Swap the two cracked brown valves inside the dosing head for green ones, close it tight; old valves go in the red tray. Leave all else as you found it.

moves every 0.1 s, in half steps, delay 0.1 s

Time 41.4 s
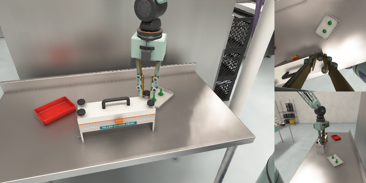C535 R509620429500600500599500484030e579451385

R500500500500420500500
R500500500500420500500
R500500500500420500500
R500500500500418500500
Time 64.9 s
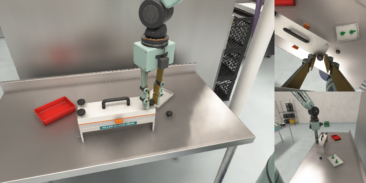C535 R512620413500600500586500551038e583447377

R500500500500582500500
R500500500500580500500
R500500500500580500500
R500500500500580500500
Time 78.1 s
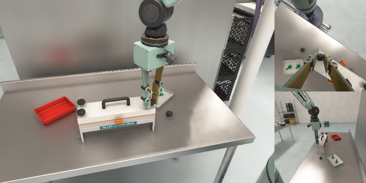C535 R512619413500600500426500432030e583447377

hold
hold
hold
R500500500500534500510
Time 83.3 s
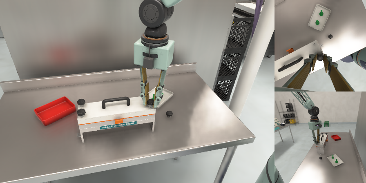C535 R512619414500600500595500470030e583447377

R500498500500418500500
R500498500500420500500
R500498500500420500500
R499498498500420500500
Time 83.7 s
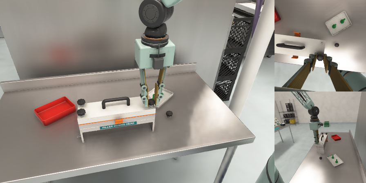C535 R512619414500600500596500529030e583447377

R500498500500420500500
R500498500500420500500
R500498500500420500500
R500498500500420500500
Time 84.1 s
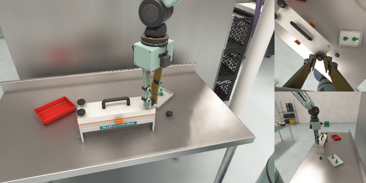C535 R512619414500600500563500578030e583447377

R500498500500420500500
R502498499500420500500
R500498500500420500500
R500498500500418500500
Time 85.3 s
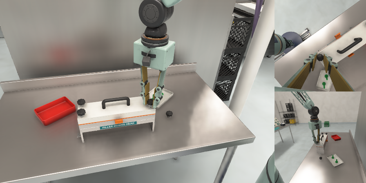C535 R512619413500600500410500544030e583447377

R501498502500420500500
R500498500500420500500
R500498500500420500500
R500498500500418500500
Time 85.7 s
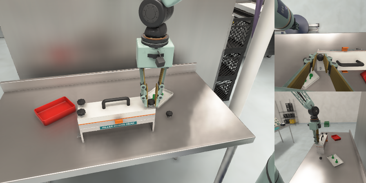C535 R512619413500600500401500485030e583447377

R500498500500420500500
R500498500500420500500
R500498500500424500500
R500496500500454500500
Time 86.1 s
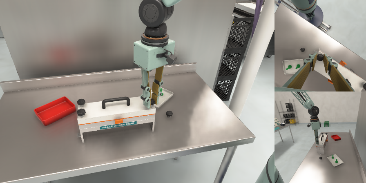C535 R512619413500600500427500432030e583447377

R500492500500484500500
hold
hold
R500500500
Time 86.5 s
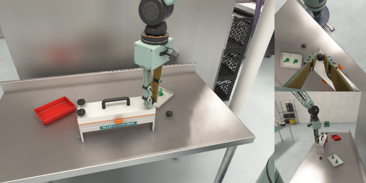C535 R512618413500600500437500423030e584447376

hold
R500496500
R503482501500504500500
R507466502500512500500
R520466502500536500500
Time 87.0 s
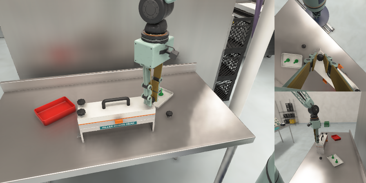C535 R513615414500600500435500424030e585446376

R534482506500558500500
R554510510500572500500
R571536512499576498500
R576560513499576498500
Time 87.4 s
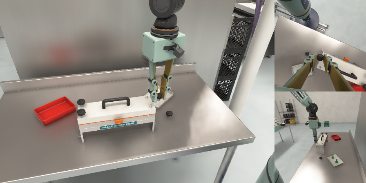C535 R521614415499600500409499459030e592444374

R571576512501576497500
R560588510501576497500
R549592507501578497500
R535594505501578497500
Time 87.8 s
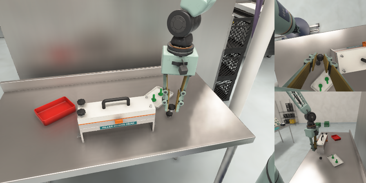C535 R536631417499600499401499516030e590446381

R527592504501574497500
R515576501501556497500
R506554500502536499500
R502536499502518499500
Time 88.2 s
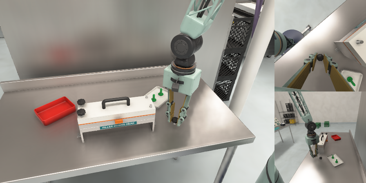C535 R541649418500600499420501559030e577454392

R500526500
R500512500
hold
hold
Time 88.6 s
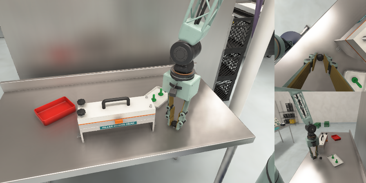C535 R541653418500600500423500563030e572457395

hold
R500502500500500500515
hold
hold
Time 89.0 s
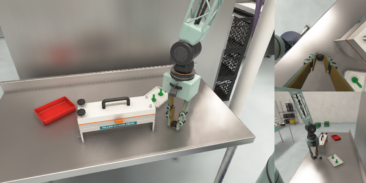C535 R541653418500600500423500563033e572457396

hold
R500496500
R500478500500502500500
R500456500500508500500
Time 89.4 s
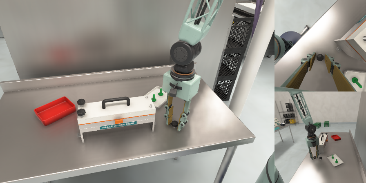C535 R541653418500600500423500563045e572457396

R496428499500532500500
R489412497500556500500
R475404494500570500500
R461404492500574500500
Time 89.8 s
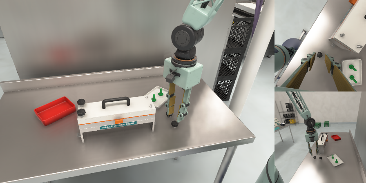C535 R539637418500600500444500583045e584449387

R448412490499576498500
R439420487497574499500
R426432487498574501500
R423442485498572501500
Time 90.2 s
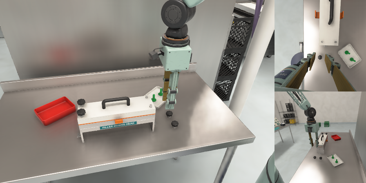C535 R528618415500600501495499600045e593444376

R418450483498570501500
R414454482498570501500
R410460482499570503500
R408468482499570503500
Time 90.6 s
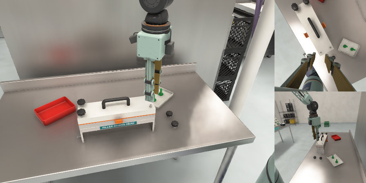C535 R511607412501600501546499589045e590444373

R407474480499570503500
R403476480499572503500
R402480478499574503500
R398486479499574503500
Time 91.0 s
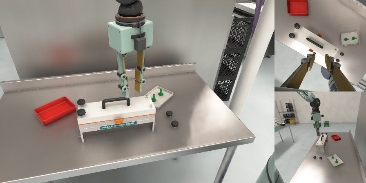C535 R491601407501600500585499553045e580447372

R398492479501572502500
R398498479501572504500
R398502479499574504500
R399510481499574504500
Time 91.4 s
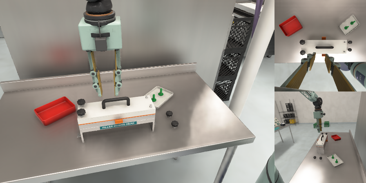C535 R470599403502600501600498502045e567454371

R401518480499574504500
R411530479501572504500
R427540484501568504500
R453544490500548506500
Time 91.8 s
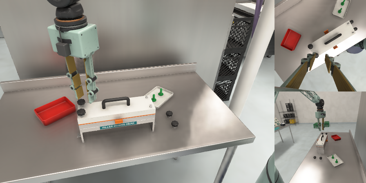C535 R451603399502600500587498450045e551463371

R478540497500524506500
R496524499
hold
hold
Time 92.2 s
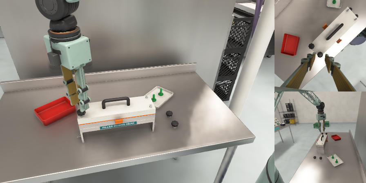C535 R446610398501600500577499436045e545468372

R501498502
hold
hold
hold
hold
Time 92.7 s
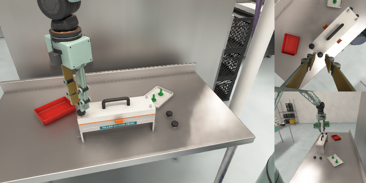C535 R446610398500600500577500437045e546467372

hold
R500516500
R500530500
R500540500
R502538499
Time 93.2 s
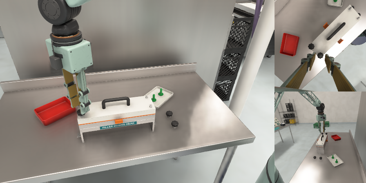C535 R446614398500600500577500437045e544468372

R500532500
R498524501
R500512500
hold
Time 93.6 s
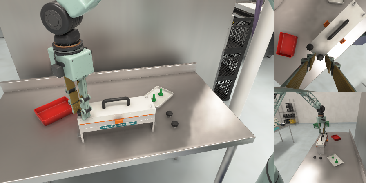C535 R446620398500600500577500437045e541470373

hold
R500498500500500500460
R500500500500500500460
R500500500500500500460
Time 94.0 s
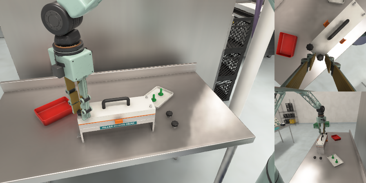C535 R446620398500600500577500437043e541470373

R500500500500500500463
hold
hold
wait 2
R500500500500466500500
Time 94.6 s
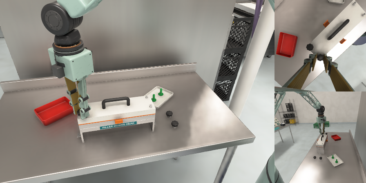C535 R446620398500600500577500437030e541470373

R500500500500432500500
R500500500500418500500
R500500500500418500500
R500500500500418500500
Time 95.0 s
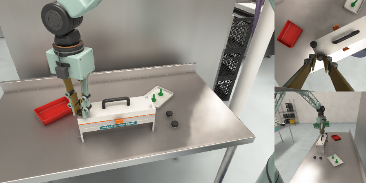C535 R446620398500600500596500472030e541470373

R500500500500418500500
R500500500500418500500
R500500500500418500500
R500500500500418500500
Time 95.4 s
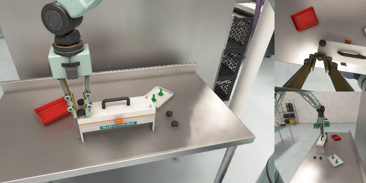C535 R446620398500600500595500532030e541470373

R500500500500416500500
R500500500500416500500
R500500500500418500500
R500500500500418500500
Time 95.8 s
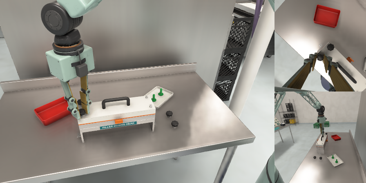C535 R446620398500600500558500581030e541471373

R500500500500418500500
R500500500500418500500
R500500500500418500500
R500500500500416500500
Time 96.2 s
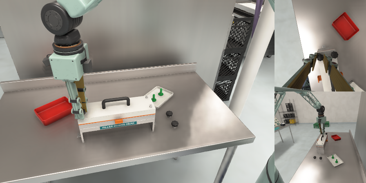C535 R446620398500600500501500600030e541471373

R500500500500418500500
R500500500500418500500
R500500500500418500500
R500500500500416500500
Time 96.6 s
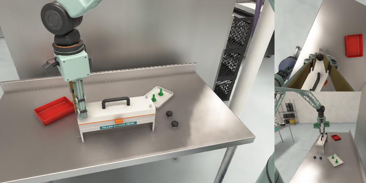C535 R446620398500600500443500582030e541471373

R500500500500416500500
R500500500500418500500
R500500500500418500500
R500500500500418500500
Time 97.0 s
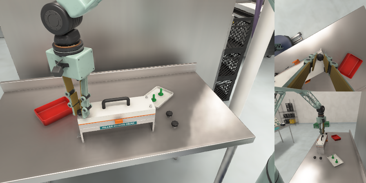C535 R446620398500600500406500534030e541471373

R500500500500418500500
R500500500500416500500
R500500500500416500500
R500500500500418500500
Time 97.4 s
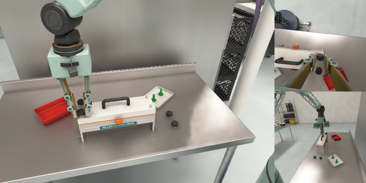C535 R446620398500600500404500473030e541470373

R500500500500418500500
R500500500500418500500
R500500500500424500500
R500500500500452500500
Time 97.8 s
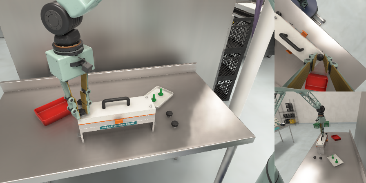C535 R446620398500600500437500422030e541470373

R500500500500482500500
hold
hold
R500500500500534500510
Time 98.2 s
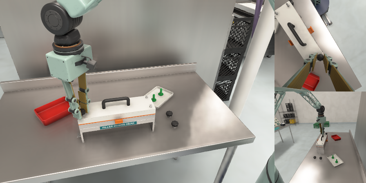C535 R446620398500600500455500411030e541470373

R500500500500568500508
R500500500500582500500
R500500500500582500500
R500500500500582500500
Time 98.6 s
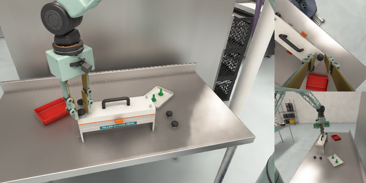C535 R446620398500600500424500435039e541470373

R500500500500580500500
R500500500500580500500
R500500500500582500500
R500500500500582500500
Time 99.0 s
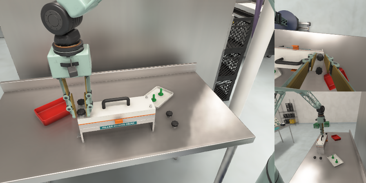C535 R446620398500600500401500489038e541470373

R500500500500582500500
R500500500500580500500
R500500500500580500500
R500500500500582500500
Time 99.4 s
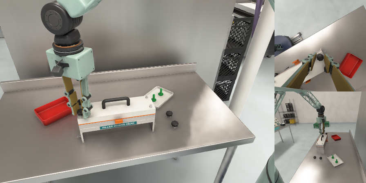C535 R446620398500600500412500548038e541470373

R500500500500582500500
R500500500500582500500
R500500500500582500500
R500500500500580500500
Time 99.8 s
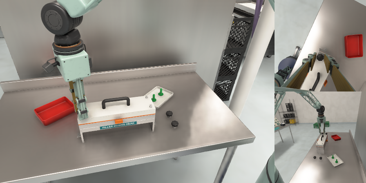C535 R446620398500600500456500590038e542470373

R500500500500580500500
R500500500500580500500
R500500500500582500500
R500500500500582500500
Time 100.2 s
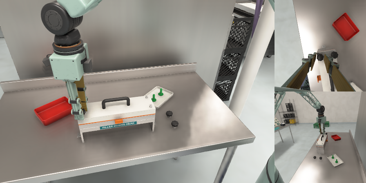C535 R446620398500600500515500599038e542470373

R500500500500580500500
R500500500500580500500
R500500500500582500500
R500500500500582500500
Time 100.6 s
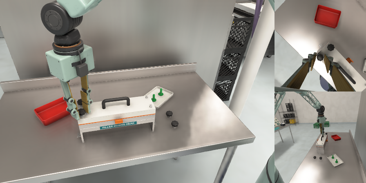C535 R446620398500600500568500573038e541470373

R500500500500580500500
R500500500500580500500
R500500500500580500500
R500500500500582500500
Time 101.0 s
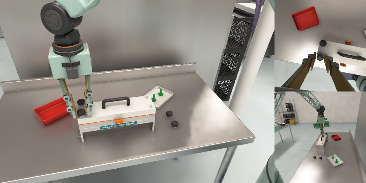C535 R446620398500600500598500521038e541470373

R500500500500582500500
R500500500500580500500
R500500500500580500500
R500500500500582500500
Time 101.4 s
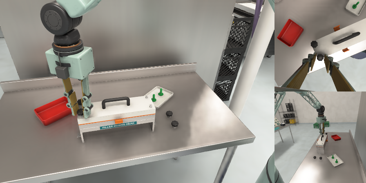C535 R446620398500600500592500462038e541471373

R500500500500582500500
R500500500500580500500
R500500500500570500462
R500500500500514500500
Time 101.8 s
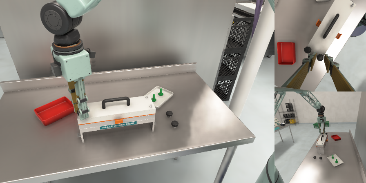C535 R446620398500600500554500416038e541471373

R500500500500454500500
R499500498500422500500
R499500498500416500500
R500500500500418500500
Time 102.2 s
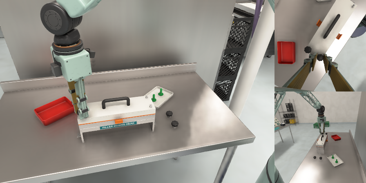C535 R446620398500600500568500426030e541471373

R500500500500418500500
R500500500500418500500
R499500498500418500500
R499500498498420501500
